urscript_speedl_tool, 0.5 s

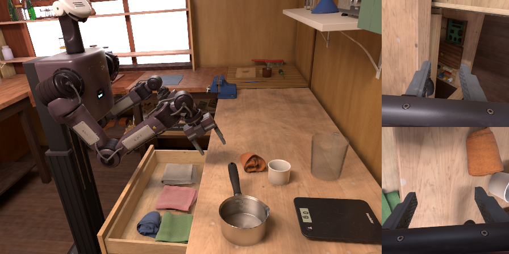R 43 516 939, 45 89 0, 89 -45 0, 81. L -89 544 1358, 57 82 -8, -81 58 11, 40. Base. Camera 1514, -3 42 91, 100 7 0

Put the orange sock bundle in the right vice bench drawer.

speedl(in_tool([0.043, 0.132, 0.054, -0.06, 0.04, -0.06]), a=5) # right
rq_move(36) # right
speedl(in_tool([0.000, 0.000, 0.000, 0.00, 0.00, 0.00]), a=5) # left
rq_move(162) # left
set_base([0.000, 0.000, 0.000])
